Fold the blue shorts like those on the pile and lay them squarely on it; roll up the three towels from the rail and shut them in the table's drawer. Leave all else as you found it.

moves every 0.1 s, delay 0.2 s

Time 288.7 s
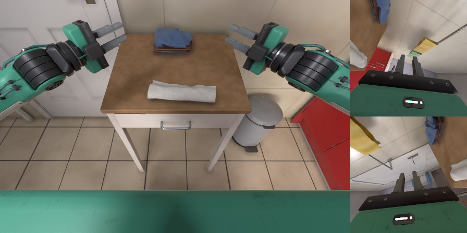C557 R534566362432501573479596479022e647589272 L462566362568500574479404520022e352593272 E500556

R498497504489503513500e481533506 L502497505489497487500e523534506
R499497505489502513500e481529505 L502497505489499487500e521530506
R499498505489501513500e481527505 L501498505489500487500e522529505
R499497505490500514500e480527505 L501497505489500486500e523528505
R499498505489500514500e478528504 L501498505489500486500e525528505
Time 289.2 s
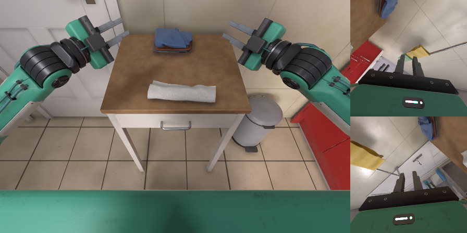C557 R534565365435501576456582462022e638605274 L463565365564500577456418537022e362609275 E500556

R499498505489500513500e476527505 L501497505489500487500e527527505
R498497505489500513500e474527505 L501497505489500487500e530527505
R499498505489500514500e471527505 L501497505489500487500e532527505
R499498506489500514500e469527505 L501498506489500487500e534526506
R499499506489500513500e468526506 L500498506489501487500e535524506
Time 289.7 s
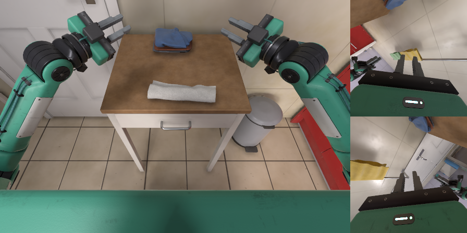C557 R533565368435501576439559447022e626619276 L464565368564500577439440552022e377623277 E500556

R499498506489500513500e466524506 L500498506489501486500e536522506
R499498506489499513500e464523506 L500498506489501486500e538520507
R500498507489499513500e463521506 L501498507489501487500e540518507
R500499507488499514500e462519507 L501498507488501487500e541516508
R500499506489499513500e463516507 L500498506488501487500e540513508
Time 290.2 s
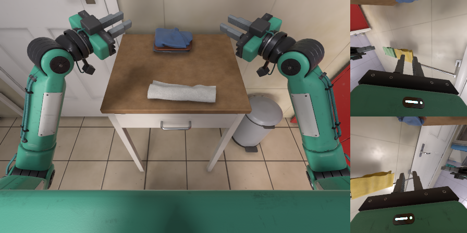C557 R533564371434500575430534437022e612629278 L464564371565500576429466561022e391632279 E500556

R499499504492499509500e474510505 L500499504492501491500e527508505
Re489504502 Le511503502
hold
hold
hold
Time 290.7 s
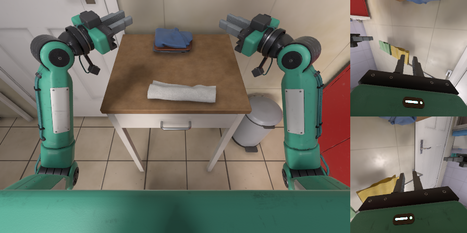C557 R533564374432500574427513433022e597636281 L464565374567500575426486566022e407638282 E500556

R500496499 L500496499
R500490499e500491500 L500490499e500491501
R500483499e500483499 L500482499e500483500
R500477498e499478500 L500476498e500477500
R500472498e499476504 L500472498e500476504
R500472499e499476505 L499473499e501476505
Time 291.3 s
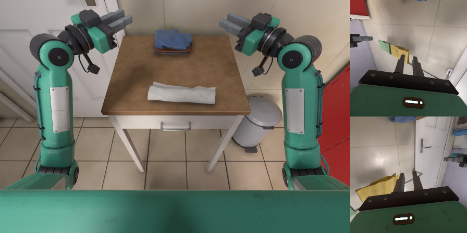C557 R533564374432500574427513433022e597636281 L464564374566500575426486566022e407637282 E500556

R500475500e500477502 L499476500e501477503
R500479499e500479500 L500479499e500479500
R500478499e500479499 L500478498e500479500
R500479498e500479499 L500479498e500479500
R500478499e499479500 L500478499e500479500
